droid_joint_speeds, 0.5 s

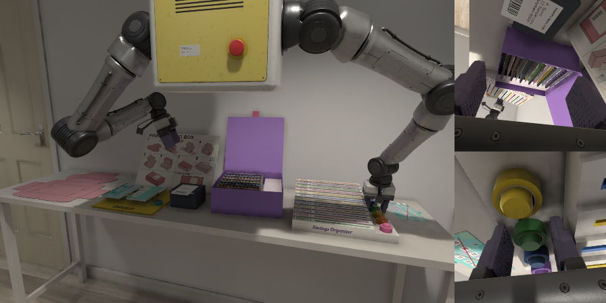R joints 35 65 -88 82 57 -30 37, 377 -497 849, 21 0 -98, 3 100 0, 45. L joints -17 38 6 135 59 -97 -47, 290 291 1073, 9 -38 -92, 97 24 0, 94. Torso joints 646. Base. Camera -679 -203 1253, 95 26 -20, 26 -96 0

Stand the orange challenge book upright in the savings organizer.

[0.05, 0.16, 0.05, 0.24, -0.01, -0.13, 0.03, 0.54, 0.00, 0.00, 0.00, 0.00, 0.00, 0.00, 0.00, 0.00, 0.000, 0.000, 0.000, 0.000]
